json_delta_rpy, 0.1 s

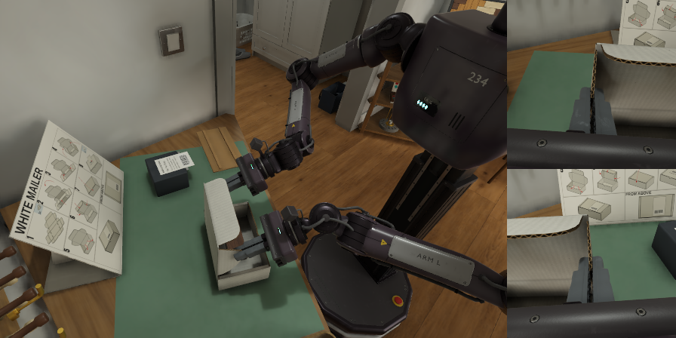R 603 -194 935, 91 -13 -40, -14 -99 0, 3. L 637 2 935, 89 -21 -40, -23 -97 0, 3. Base. Camera 790 290 1529, -36 -61 -70, -89 45 6

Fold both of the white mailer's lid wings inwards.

{"right": {"position": {"x": -4.7, "y": 1.6, "z": -4.8}, "rotation": {"roll": 0.1, "pitch": -1.0, "yaw": -1.4}, "grip": 0.04}, "left": {"position": {"x": -5.0, "y": -0.8, "z": -4.9}, "rotation": {"roll": -0.8, "pitch": -0.8, "yaw": 1.4}, "grip": 0.04}}
